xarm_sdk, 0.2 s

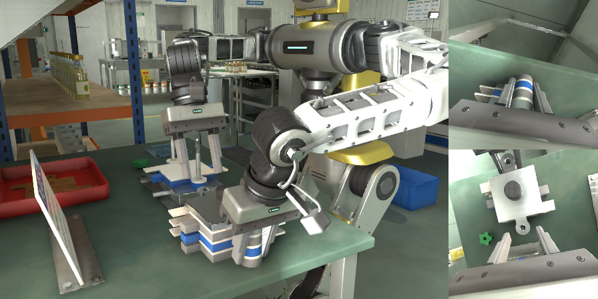R 481 173 101, 1 34 -94, 100 -4 0, 53. L 487 343 18, -1 -33 -94, 100 -4 0, 34. Base. Camera 779 773 328, -48 -83 -27, -86 50 -1
right.set_servo_cartesian([481.3, 173.1, 100.8, 180.0, -20.0, 87.6])
right.set_gripper_position(409)
left.set_servo_cartesian([486.6, 343.2, 18.5, 179.9, 19.5, 87.8])
left.set_gripper_position(261)
base.move(0.0, 0.0, 0.0)

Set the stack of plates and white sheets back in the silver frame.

right.set_servo_cartesian([481.5, 175.1, 90.8, 179.9, -20.0, 87.5])
left.set_servo_cartesian([486.9, 343.2, 18.6, 179.7, 19.7, 87.8])
left.set_gripper_position(181)
base.move(0.1, 0.0, 0.0)
